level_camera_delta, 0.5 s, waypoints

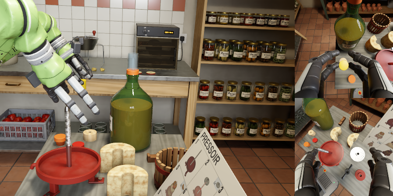R -173 253 696, 34 85 40, 67 8 -74, 126, tips 18 -74 147, 18 74 147, -18 74 147, -18 -74 147. L -231 295 1123, 61 79 0, 1 0 -100, 20, tips 18 18 147, 18 -18 147, -18 -19 147, -18 19 147. Camera 564, 2 31 95, 100 -5 0

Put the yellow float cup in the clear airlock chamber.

R500500500500500500500 L567397494501487499501i500499501m500507498r500493498
